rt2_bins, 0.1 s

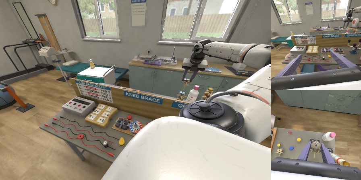R 110 -801 277, 6 -34 -94, -98 -17 0, 42. L 403 69 322, 30 -89 -35, -94 -34 6, 128. Base. Head -58 34. Camera 117 -75 597, 44 -70 -56, -85 -53 0

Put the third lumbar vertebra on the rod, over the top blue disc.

0 128 128 120 128 128 128 183 128 128 128 128 128 128 0 128 128 128 128 128
